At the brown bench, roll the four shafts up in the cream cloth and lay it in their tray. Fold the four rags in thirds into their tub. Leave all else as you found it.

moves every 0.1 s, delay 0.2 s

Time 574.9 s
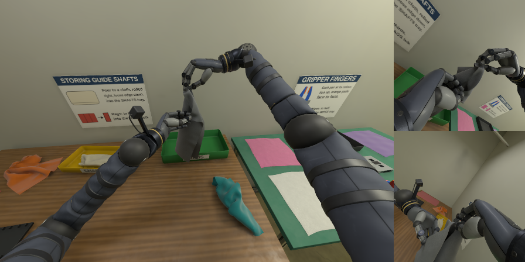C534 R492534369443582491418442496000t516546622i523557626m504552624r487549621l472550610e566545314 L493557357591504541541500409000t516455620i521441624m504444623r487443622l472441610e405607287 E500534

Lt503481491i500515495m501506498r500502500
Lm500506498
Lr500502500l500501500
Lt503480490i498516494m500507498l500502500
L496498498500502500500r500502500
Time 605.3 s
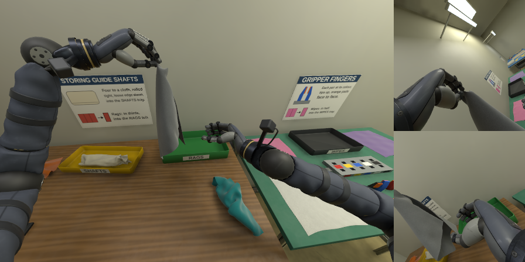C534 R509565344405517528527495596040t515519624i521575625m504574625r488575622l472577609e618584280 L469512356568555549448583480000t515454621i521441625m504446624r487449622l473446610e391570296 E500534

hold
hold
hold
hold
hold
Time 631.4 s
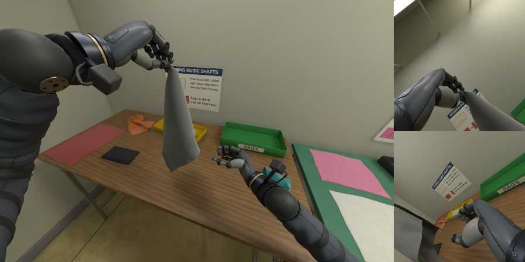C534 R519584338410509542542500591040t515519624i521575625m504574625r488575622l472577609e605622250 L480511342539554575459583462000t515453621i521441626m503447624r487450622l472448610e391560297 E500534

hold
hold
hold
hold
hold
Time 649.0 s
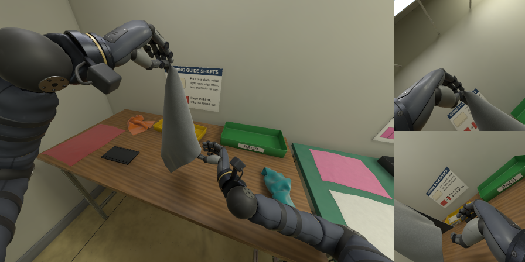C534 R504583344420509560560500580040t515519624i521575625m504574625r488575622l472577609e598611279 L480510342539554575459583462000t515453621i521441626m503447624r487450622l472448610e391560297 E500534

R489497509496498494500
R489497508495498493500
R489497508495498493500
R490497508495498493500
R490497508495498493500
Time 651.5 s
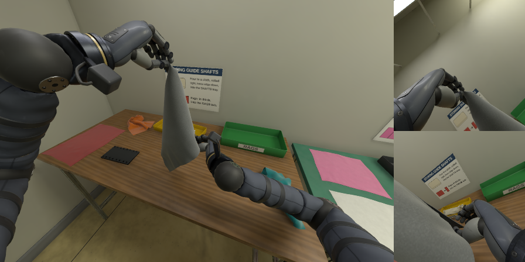C534 R495582351422533553556500583018t516533623i521565624m504566624r488566622l472568609e589602294 L480511342539554575459583462000t515453621i521441626m503447624r487450622l472448610e391560297 E500534

Ri500498501m500497501r500498500
Rt501504499i500497499
Rt502518494i500490497m500495498
Rt500504499i500498500m500499500
Rt500507498i500497499m500498499r500496500l500495500
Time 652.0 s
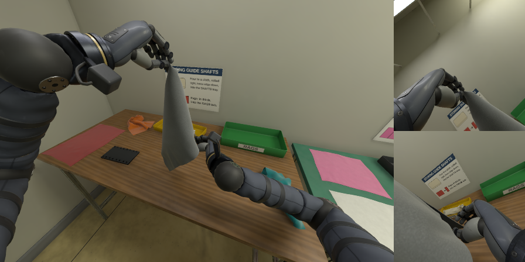C534 R495582351422533553556500583012t515535624i521561625m504562625r488562622l473564609e589602294 L480511342539554575459583462000t515453621i521441626m503447624r487450622l472448610e391560297 E500534

Rt499495503i500500502m500497501r500495500l500496500
Rt499497502i500499501r500495500l500496500
Rt499497502i500498501m500497501r500495500l500496500
Rt500502501i500495500m500495500r500495500l500496500
Ri500495500m500495500r500495500l500496500
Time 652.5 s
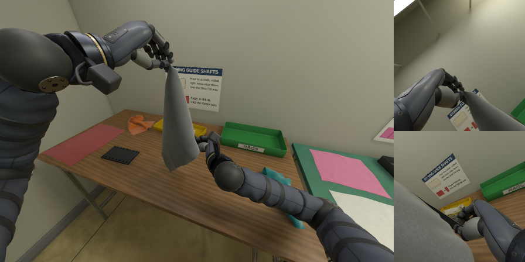C534 R495582351422533553556500583004t515538624i521557625m504557625r488557622l473559609e589602294 L480511342539554575459583462000t515453621i521441626m503447624r487450622l472448610e391560297 E500534

Rt500504500i500495500m500495500r500495500l500496500
Rt500506500i500494499m500495500r500495500l500496500
Rt500507499i500493498m500494499r500496500l500495500
Rt500507499m500494499l500496500
Rt502516494i499491497m500494497l500497500
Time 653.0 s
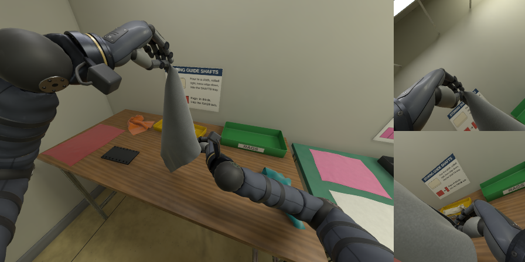C534 R495582351422533553556500583000t515539625i521553626m504552626r488550622l472553609e589602294 L480511342539554575459583462000t515453621i521441626m503447624r487450622l472448610e391560297 E500534

Rt503528488i498485494m501491495
Rt504537481i498480491m502489493
Rt504535482
hold
Rt504533483
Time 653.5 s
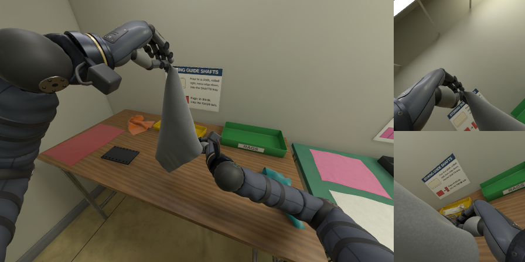C534 R495582351422533553556500583000t515543625i520551626m505550626r488547622l472549609e589602294 L480511342539554575459583462000t515453621i521441626m503447624r487450622l472448610e391560297 E500534

hold
hold
hold
hold
hold
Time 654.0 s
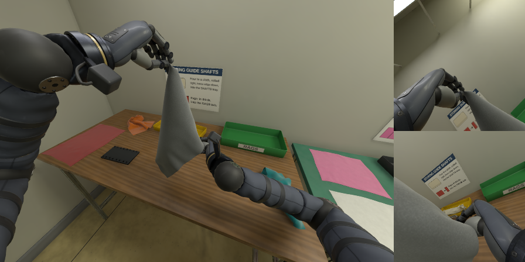C534 R495582351422533553556500583000t515543625i520552626m507551626r488547622l472549609e589602294 L480511342539554575459583462000t515453621i521441626m503447624r487450622l472448610e391560297 E500534

hold
hold
hold
hold
hold
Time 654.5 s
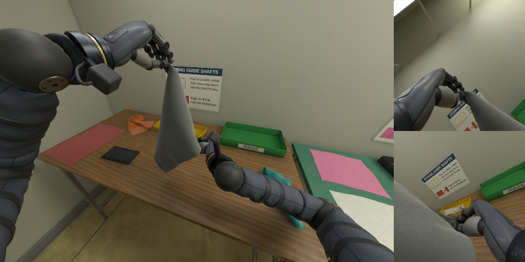C534 R495582351422533553556500583000t515543625i520552626m507551626r488547622l472549609e589602294 L480511342539554575459583462000t515453621i521441626m503447624r487450622l472448610e391560297 E500534

hold
hold
hold
hold
hold
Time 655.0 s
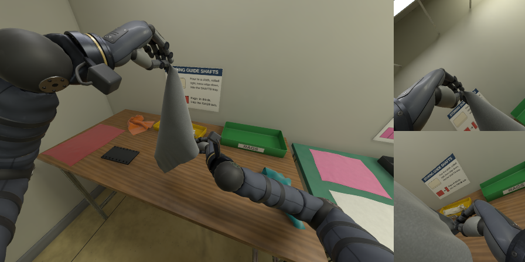C534 R495582351422533553556500583000t515543625i520552626m507551626r488547622l472549609e589602294 L480511342539554575459583462000t515453621i521441626m503447624r487450622l472448610e391560297 E500534

hold
hold
hold
hold
hold
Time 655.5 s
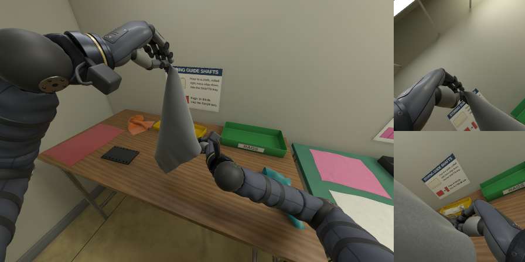C534 R495582351422533553556500583000t515543625i520552626m507551626r488547622l472549609e589602294 L480511342539554575459583462000t515453621i521441626m503447624r487450622l472448610e391560297 E500534

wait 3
R503497501501499498500 L502498497500502501500
R507495503502497496500 L504497494499503502500
R510493505502496495500 L505496492499504502500
R511493505502496494500 L506496492499504502500
R512492506502496493500 L506495491499505503500
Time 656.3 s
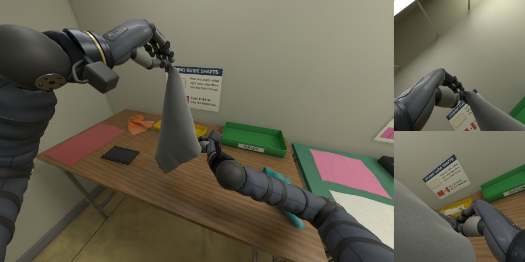C534 R497581352421535551554497584000t515543625i520551626m507551626r488547622l472549609e593600293 L481510341541555573457582462000t515453621i521441626m503447624r487450622l472448610e392558298 E500534

R513491506502495493500 L507495490499505503500
R514489507502494492500 L508496489499506503500
R515489508502494492500 L509496488499506503500
R516488508503494491500 L509496488499507504500
R517488508503493490500 L510496487498507504500
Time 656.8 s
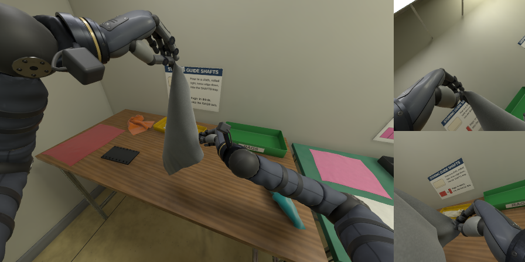C534 R503576355422543546545487589000t515543625i520552626m507551626r488547622l472549609e602591293 L485508335545558568449579466000t515453621i521441626m503447625r487450622l472448610e393554299 E500534

R517487508503493489500e521473495 L511497487498507504500
R518486509503492489500 L512498486498508504500
R519486509503492489500 L512499485498509504500
R519486509503492489500 L512500485498509505500
R519486509504492488500 L513502486498508505500
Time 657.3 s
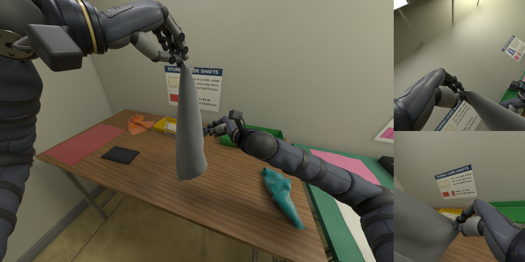C534 R512570359426555538529475592000t514544624i520551626m507552626r488547622l472549609e612578289 L491507328549564559439574471000t515453621i521441626m503447625r487450622l472448610e396550301 E500534

R519486509504492487500 L514504485498509505500
R520486508504491487500 L514506485498509505500
R520486508504491488500 L515507486498509505500
R520487508504491487500 L515509486498509505500
R519488508504491487500 L515511486498510505500
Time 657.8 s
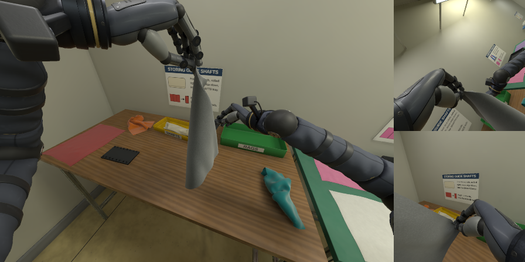C534 R523563364434569531507464593000t514544624i521551626m507553626r488547622l472549609e618567286 L498509320551571549428566479000t515453621i521441626m503447625r487450622l472448610e401548304 E500534

R518489507504491487500 L516513487498510505500
R518490507504491487500 L516515488498509505500
R518491506504491487500 L516517488498509505500r500501500
R517492505504491487500 L517518488498510505500
R517493504504491487500 L517519489497510505500
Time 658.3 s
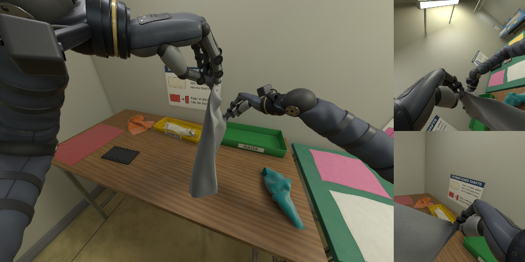C534 R534557367447581526483459590000t512545624i520549625m507553627r488547622l472549609e620560284 L507517312551577538420559490000t515453621i521441626m503447625r487450622l472448610e407549307 E500534

R517494504504491487500 L517520490497509505500
R516495503504492488500 L516521491498508505500
R515495502504492488500e500491499 L516522491498508505500
R514496502504492488500 L516523492498509504500e510508504
R514497502503493489500 L516523493498508504500e511508504
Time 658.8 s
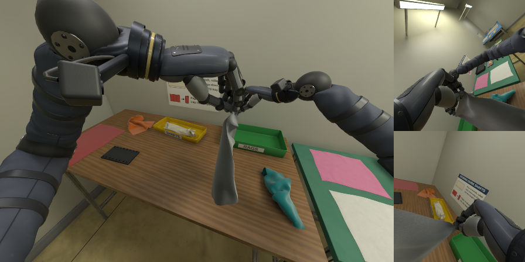C534 R543554369462589525459460582000t512545624i520549625m507554627r488547622l472549609e620556284 L516528307549583526414551502000t515453621i521441626m503447625r487451622l472448610e414553310 E500534

R512498501503493490500 L514522493498507504500
R512499500503493490500 L514522494498507504500
R512499500503493490500 L514520495499507504500
R510499500503494491500 L514520495499507504500
R509499500503495492500 L512519496499506503500
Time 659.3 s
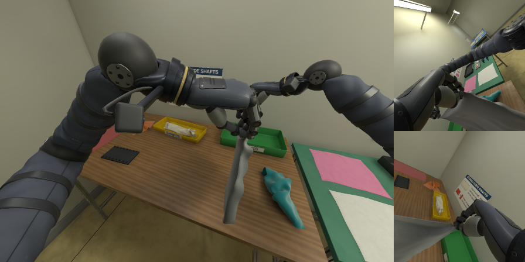C534 R551553370477594526441465573000t511546624i520549625m507554627r488547622l472549609e620553284 L524540303546588516411544512000t514453621i521441626m503447625r487451622l472448610e420558312 E500534

R508500499502495493500 L511517497498505503500
R507500499502495493500 L510515497499505503500
R507499499502495493500 L509515497499505502500
R506499499502496494500 L508513498499504502500
R505500499501497496500 L507510498499503502500
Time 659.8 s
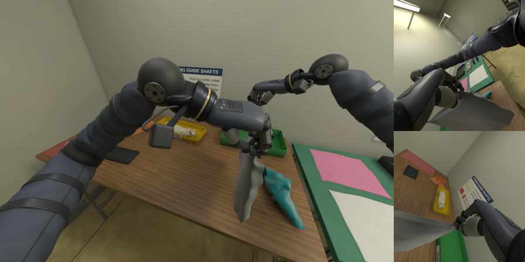C534 R556553369488595529430471565000t511546624i520549625m507554627r488547622l472549609e620552285 L530549301542590510410539521000t514453621i521441626m503447625r487451622l472448610e426563314 E500534

R503500499501498497500 L504506498
hold
hold
hold
hold
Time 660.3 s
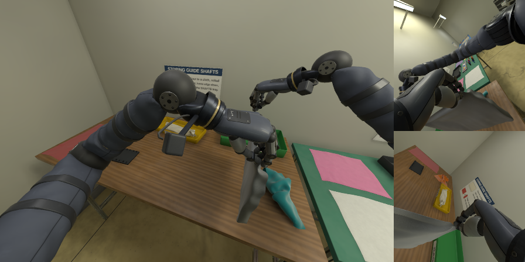C534 R558553369492595530426474562000t511546624i520549625m508554627r488547622l472549609e620552284 L532553300540591508410537524000t514453621i521441626m503447625r487451622l472448610e428564314 E500534

hold
R501500500
hold
hold
R499500500
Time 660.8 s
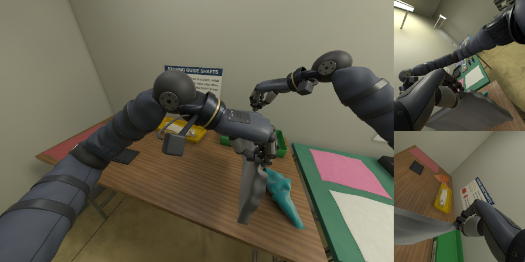C534 R558553369492595530426474562000t511546624i520549625m508554627r488547622l472549609e620552284 L532553300540591508410538524000t514453621i521441626m503447625r487451622l472448610e428564314 E500534

hold
hold
hold
hold
hold
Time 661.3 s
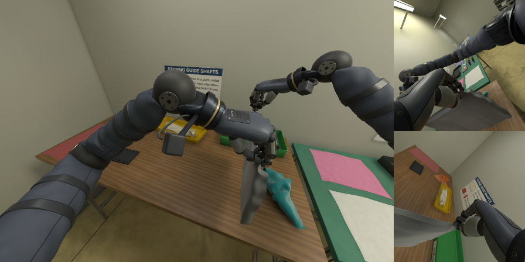C534 R558553369492595530426474562000t511546624i520549625m508554627r488547622l472549609e620552284 L532553300540591508410538524000t514453621i521441626m503447625r487451622l472448610e428564314 E500534

hold
hold
hold
hold
hold
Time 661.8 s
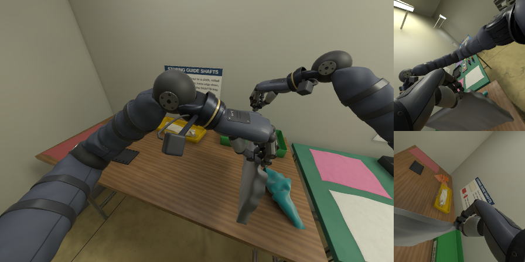C534 R558553369492595530426474562000t511546624i520549625m508554627r488547622l472549609e620552284 L532553300540591508410538524000t514453621i521441626m503447625r487451622l472448610e428564314 E500534

hold
hold
hold
hold
hold
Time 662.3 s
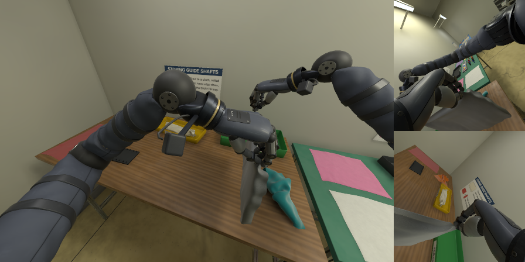C534 R558553369492595530426474562000t511546624i520549625m508554627r488547622l472549609e620552284 L532553300540591508410538524000t514453621i521441626m503447625r487451622l472448610e428564314 E500534

hold
hold
hold
hold
hold
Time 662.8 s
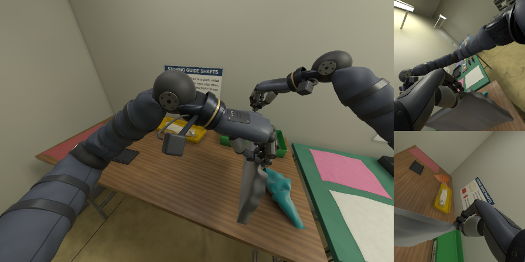C534 R558553369492595530426474562000t511546624i520549625m508554627r488547622l472549609e620552284 L532553300540591508410538524000t514453621i521441626m503447625r487451622l472448610e428564314 E500534

hold
hold
hold
hold
hold
